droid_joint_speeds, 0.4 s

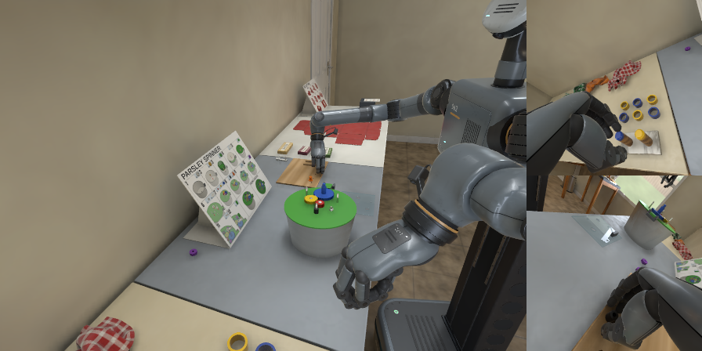R joints 18 64 -18 82 103 -84 -85, 498 -416 24, 0 -1 -100, 5 100 -1, 25, tips 17 26 124, 25 67 125, 6 68 125, -13 40 67. L joints 97 125 -101 100 -80 52 -173, 475 519 289, -1 -1 -100, -97 -25 1, 23, tips 16 -27 124, 25 -67 125, 6 -67 125, -13 -40 66. Torso joints 693. Base. Camera 565 835 662, 15 -87 -47, -99 -13 -7

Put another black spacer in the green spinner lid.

[0.00, 0.00, 0.00, 0.00, 0.00, 0.00, 0.00, 0.86, 0.000, 0.015, 0.000, 0.001, -0.013, 0.000, 0.000, -0.014, 0.000, 0.000, 0.000, 0.000, 0.00, 0.00, 0.00, 0.00, 0.00, 0.00, 0.00, 0.76, 0.000, 0.000, 0.000, 0.000, 0.000, 0.000, 0.000, 0.000, 0.000, 0.000, 0.000, 0.000, 0.000, 0.000, 0.000, 0.000]
